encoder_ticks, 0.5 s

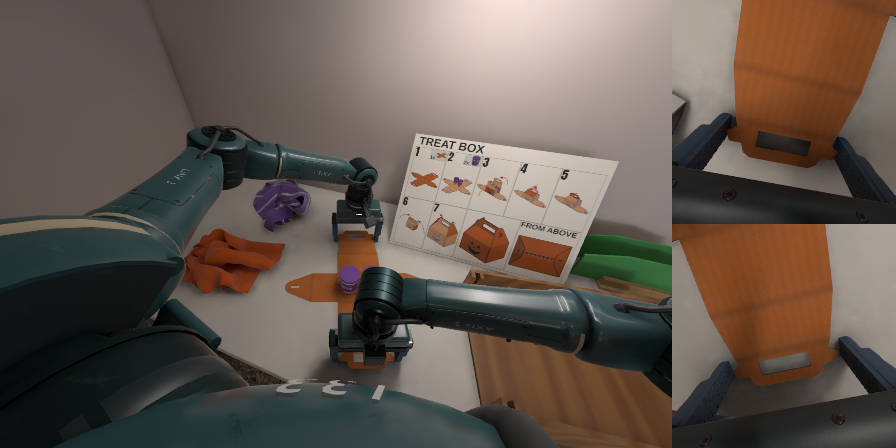R joints 78 -4 -105 101 -105 79 -106, 282 96 12, 0 0 -100, 56 -83 0, 110. L joints 85 39 -107 73 -88 69 -112, 546 272 12, 1 1 -100, -55 83 0, 106. Torso joints 336. Base. Camera 99 46 511, 62 41 -67, 55 -84 0
2936,2007,857,3195,857,2946,837,110,3015,2497,832,2881,1042,2838,771,106,336,0,0,2048

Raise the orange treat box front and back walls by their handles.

2936,2008,857,3195,857,2946,837,100,3015,2497,832,2881,1042,2838,771,100,336,0,0,2048
